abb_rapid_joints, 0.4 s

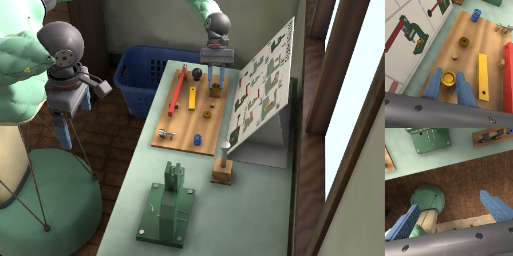R joints 9 119 16 119 127 -95 33, 505 -465 371, 0 0 -100, 0 -100 0, 110. L joints 81 54 -84 112 -72 45 -32, 744 99 49, 13 -75 -64, -98 -17 0, 26. Torso joints 511. Base. Camera 870 -1140 1122, -11 69 -72, 98 19 3
T_ROB_R: MoveAbsJ [8.6,119.2,15.6,119.5,127.3,-95.0,33.1], vmax, fine, tool0;
T_ROB_R: g_MoveTo 110.0;
T_ROB_L: MoveAbsJ [80.5,54.1,-84.1,112.2,-71.7,45.1,-32.4], vmax, fine, tool0;
T_ROB_L: g_MoveTo 26.0;
Set_torso [511.3];
Set_base [0.0,0.0,0.0];

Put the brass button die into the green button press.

T_ROB_R: MoveAbsJ [8.7,119.2,15.7,119.4,127.3,-95.0,33.0], vmax, fine, tool0;
T_ROB_L: MoveAbsJ [86.3,52.1,-86.6,115.0,-77.9,43.5,-18.3], vmax, fine, tool0;
T_ROB_L: g_MoveTo 0.6;
Set_torso [510.2];
